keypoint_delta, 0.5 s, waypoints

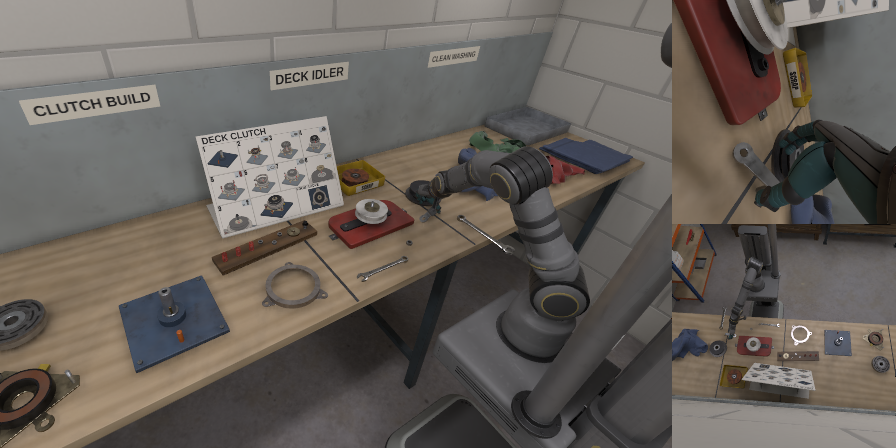R 344 678 1013, 42 86 30, -59 0 81, 59, tips 13 3 105, 20 75 105, 6 75 105. Base. Camera 735, 3 61 79, 100 -5 0

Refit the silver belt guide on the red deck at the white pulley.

R509517507486500518512500482t500512500i500489500m500489500 B500501500
